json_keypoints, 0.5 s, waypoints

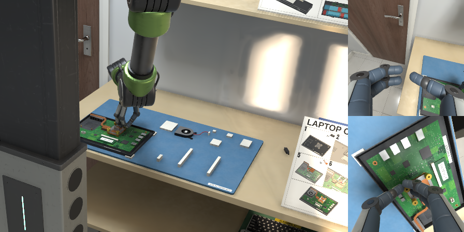R 498 66 897, -15 5 -99, -91 38 16, 4, tips 0 -12 144, 12 1 142, -12 15 147. L 461 371 1147, 71 15 -68, 18 -98 -2, 12, tips 0 15 129, 12 -14 130, -12 -14 131. Base. Camera -997 -737 1854, 82 33 -47, 41 -91 7
{"right": {"points": [515.8, 59.1, 1015.2, 508.3, 61.1, 894.8, 486.8, 70.2, 898.7], "thumb": [0.0, -12.4, 143.8], "index": [11.5, 1.4, 141.7], "middle": [-11.5, 15.4, 146.9]}, "left": {"points": [375.7, 353.6, 1228.7, 464.3, 355.2, 1146.2, 458.4, 387.2, 1146.9], "thumb": [0.0, 15.2, 129.3], "index": [11.5, -14.4, 130.1], "middle": [-11.5, -14.3, 130.5]}, "base": [0.0, 0.0, 0.000]}

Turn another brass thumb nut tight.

{"right": {"points": [520.7, 67.8, 1012.4, 513.1, 66.5, 892.1, 490.2, 64.2, 895.9], "thumb": [0.0, -11.5, 143.5], "index": [11.5, 1.4, 141.5], "middle": [-11.5, 15.9, 146.7]}, "left": {"points": [375.5, 353.4, 1228.8, 464.1, 355.1, 1146.2, 458.3, 387.0, 1147.0], "thumb": [0.0, 14.5, 129.1], "index": [11.5, -14.5, 130.1], "middle": [-11.5, -13.7, 130.4]}, "base": [-0.1, -0.1, 0.000]}
